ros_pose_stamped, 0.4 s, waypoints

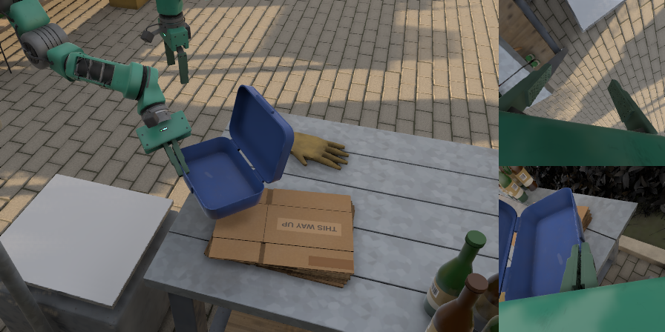R 649 -425 904, 71 -41 -57, -58 -80 -15, 2. L 395 -75 924, 0 0 -100, -80 60 0, 104. Base. Camera 1105 -1006 1597, -34 66 -67, 89 46 0
right_pose: {position: {x: 0.6490, y: -0.4249, z: 0.9037}, orientation: {x: 0.832, y: -0.307, z: 0.457, w: 0.078}}
right_gripper: {position: 0.0023}
left_pose: {position: {x: 0.3947, y: -0.0753, z: 0.9239}, orientation: {x: 0.450, y: -0.893, z: 0.001, w: 0.002}}
left_gripper: {position: 0.1040}
base: {forward: 0.0000, left: 0.0000, turn_left: 0.000}

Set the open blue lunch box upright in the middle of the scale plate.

right_pose: {position: {x: 0.6505, y: -0.4234, z: 0.9052}, orientation: {x: 0.829, y: -0.308, z: 0.460, w: 0.076}}
right_gripper: {position: 0.0000}
left_pose: {position: {x: 0.3958, y: -0.0741, z: 0.9243}, orientation: {x: 0.450, y: -0.893, z: 0.003, w: 0.002}}
base: {forward: -0.0893, left: 0.0477, turn_left: -0.219}
